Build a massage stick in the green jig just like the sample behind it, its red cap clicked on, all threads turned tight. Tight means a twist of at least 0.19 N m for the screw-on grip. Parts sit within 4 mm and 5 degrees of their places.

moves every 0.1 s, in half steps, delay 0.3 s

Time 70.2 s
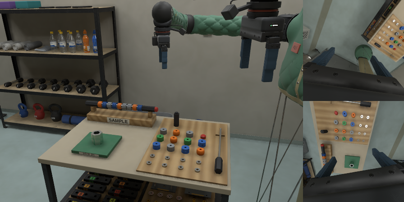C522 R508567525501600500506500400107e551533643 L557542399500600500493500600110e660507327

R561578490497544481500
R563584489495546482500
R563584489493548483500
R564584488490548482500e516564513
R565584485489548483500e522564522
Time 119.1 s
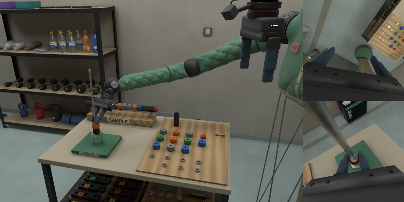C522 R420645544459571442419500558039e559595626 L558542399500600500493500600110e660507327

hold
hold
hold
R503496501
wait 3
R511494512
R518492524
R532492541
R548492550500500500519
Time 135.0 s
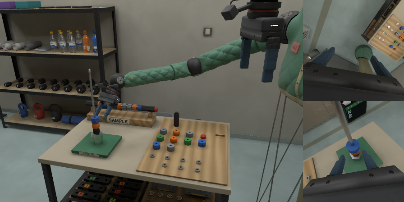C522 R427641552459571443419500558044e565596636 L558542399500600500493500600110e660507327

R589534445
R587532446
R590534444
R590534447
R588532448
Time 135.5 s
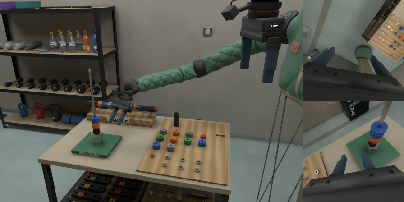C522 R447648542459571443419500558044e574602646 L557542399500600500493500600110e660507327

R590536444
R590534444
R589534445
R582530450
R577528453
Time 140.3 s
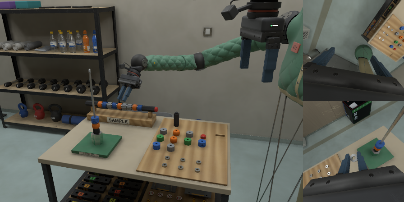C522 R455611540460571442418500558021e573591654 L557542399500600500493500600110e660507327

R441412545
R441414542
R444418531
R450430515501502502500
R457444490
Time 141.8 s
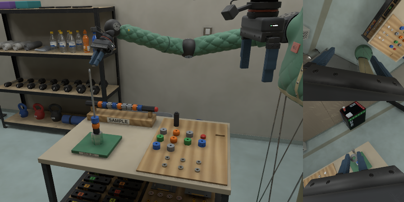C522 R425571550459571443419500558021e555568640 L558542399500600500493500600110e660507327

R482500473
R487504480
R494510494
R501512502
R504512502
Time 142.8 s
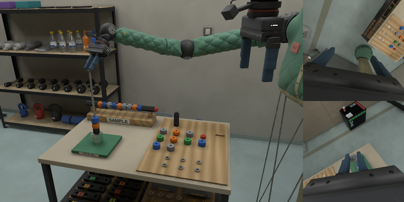C522 R420574544459571443419500558021e551568633 L558542399500600500493500600110e660507327

R502524503
R502550503
R503574505
R501600502499500498500
R501598502
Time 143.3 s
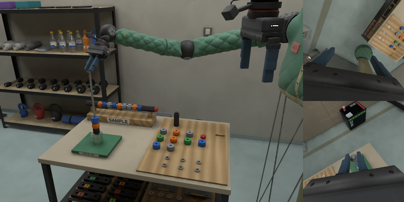C522 R420577543459571443419500558021e551569633 L558542399500600500493500600110e660507327

R504604502
R505598504
R505596504
R505600504
R502596503
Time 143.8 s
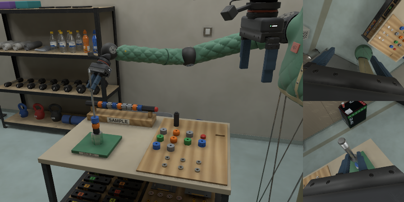C522 R420601544459571442419500558021e555580632 L557543399500600500493500600110e660507327

R501584502
R502568503
R502550503
R504534502
R504520502500500500518
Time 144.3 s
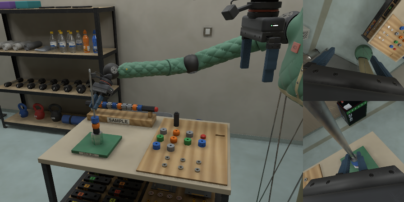C522 R420627544459571442419500558021e558591629 L558542399500600500493500600110e660507327

R502506503
hold
hold
hold
hold
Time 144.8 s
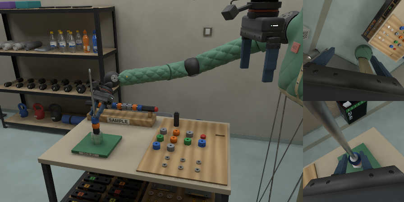C522 R420636544459571442419500558039e559594627 L558542399500600500493500600110e660507327

R511494512
R520492525
R536492543
R552494549500500500519
R566504537e538524546
R574512510
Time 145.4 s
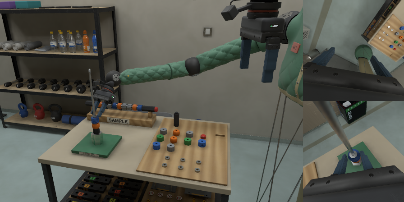C522 R422635547459571443419500558039e561594630 L557542399500600500493500600110e660507327

R589526489
R597530476
R604536469
R604534469
R602534470
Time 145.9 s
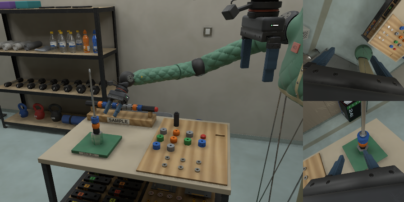C522 R441639551459571443419500558058e572600646 L558542399500600500493500600110e661507327

R605536470
R604534471
R604534471
R604534469
R602534470
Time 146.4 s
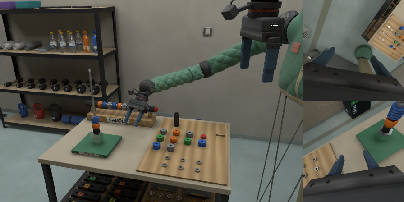C522 R468649542459571443419500559058e586607656 L558542399500600500493500600110e660507327

R602534470
R602534470
R601534471
R591530475
R573524480498500501500
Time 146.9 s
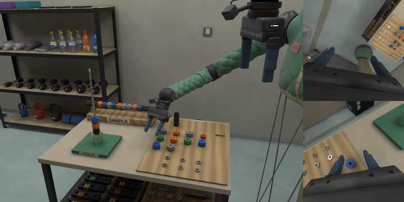C522 R495658534459571443419500558058e598614662 L558542399500600500493500600110e660507327

R557520484
R541512489
R524506493
R513502498
hold
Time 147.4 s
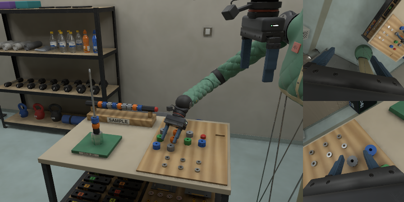C522 R515666528459571443419500559058e609622663 L558542399500600500493500600110e660507327

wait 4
R501498502
hold
R501498502
hold
hold
R501508502e489498495
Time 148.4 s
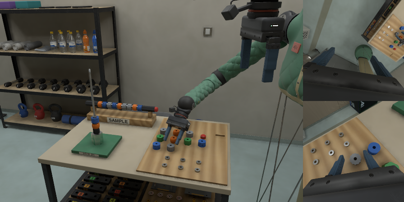C522 R517667527459571443419500558058e611623663 L557542399500600500493500600110e660507327

R501520502
R501530502
R501534502
R501530502
R501518502
R503506501
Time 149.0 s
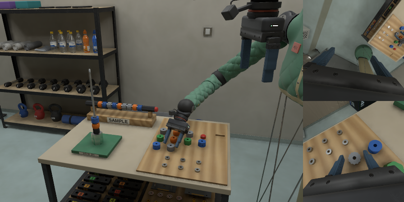C522 R517672527459571443419500558058e611623663 L557542399500600500493500600110e660507327

hold
R503498501500500500468
hold
hold
hold
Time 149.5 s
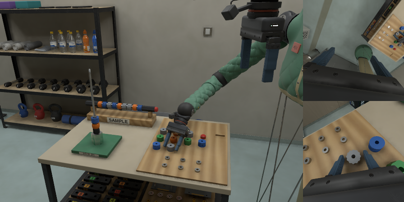C522 R517676527459571442419500558058e612625662 L558542399500600500493500600110e660507327

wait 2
R502494503
R502484503
R499468503
R493442504
R484418508
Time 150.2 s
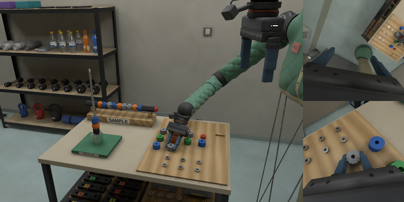C522 R517675527459571443419500558037e612625662 L557542399500600500493500600110e660507327

R463410517
R446414524e450454507
R432416529
R431420530
R429418531
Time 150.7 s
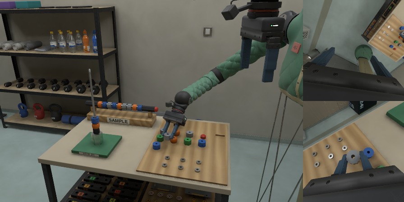C522 R511658529459571443419500558037e608620664 L558542399500600500493500600110e660507327

R429420531
R427420532
R427418532
R429418531
R427418532
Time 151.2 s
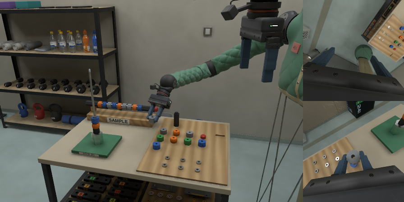C522 R492637537459571442419500558037e596608666 L557542399500600500493500600110e660507327

R429420531
R429422531
R430420532
R429418534
R429420531501500502500
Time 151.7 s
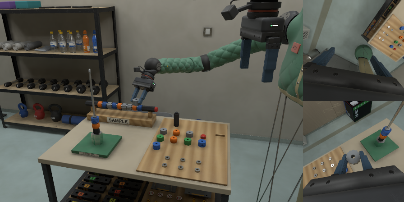C522 R472617545459571442419500558037e586598664 L557542399500600500493500600110e660507327

R429422531
R429418531
R430420532
R429420534
R430422528
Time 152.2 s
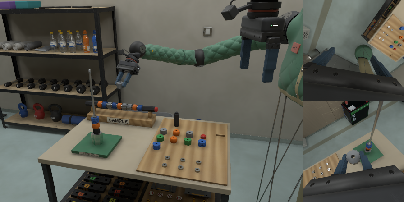C522 R453596553459571442419500558037e575588659 L557542399500600500493500600110e660507327

R435426515
R438430501
R451448485
R466462475
R480478477
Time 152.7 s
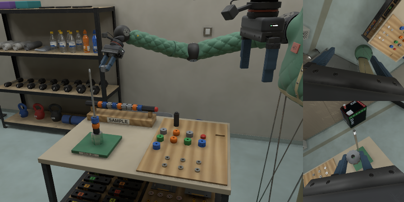C522 R434577558459571442418500558037e564577651 L557542399500600500493500600110e660507327

R490484485
R496492498
R500494500
hold
hold
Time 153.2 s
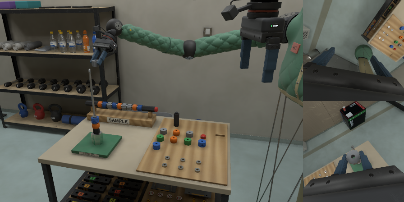C522 R426570553459571443419500558037e556570642 L557542399500600500493500600110e660507327

R498498494
R490498485
R483498475
R479498468
R480500470500500500500
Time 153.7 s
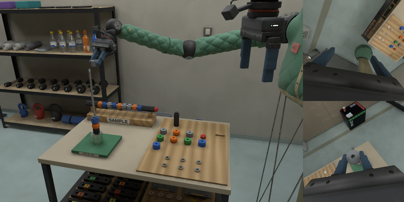C522 R425570552459571442419500558037e555570641 L558542399500600500493500600110e660507327

R484500477
R492504488
R499508496
R502512503
R502510503
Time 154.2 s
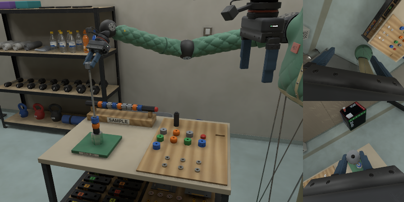C522 R420571544459571443419500558037e551568633 L557543399500600500493500600110e660507327

hold
hold
hold
hold
hold
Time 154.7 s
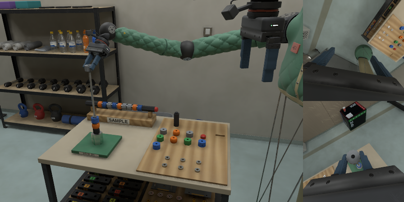C522 R420574544459571443419500558037e551570632 L558542399500600500493500600110e660507327

hold
R503496505
hold
R505496504
hold
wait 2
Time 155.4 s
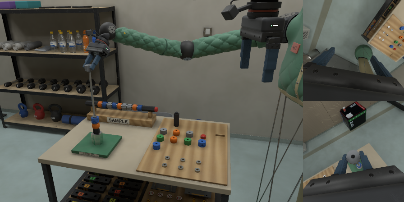C522 R420573544459571443419500558037e551570632 L557542399500600500493500600110e660507327

R502508503
R502524503
R502548503
R502570503
R501612502
R497604499
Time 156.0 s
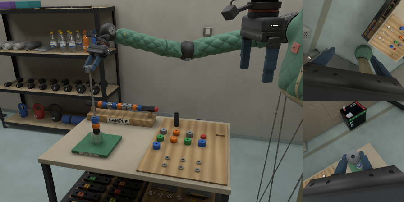C522 R420576544459571442419500558037e551571632 L558542399500600500493500600110e660507327

R501600504
R505598504
R507594503
R507592503
R504590502
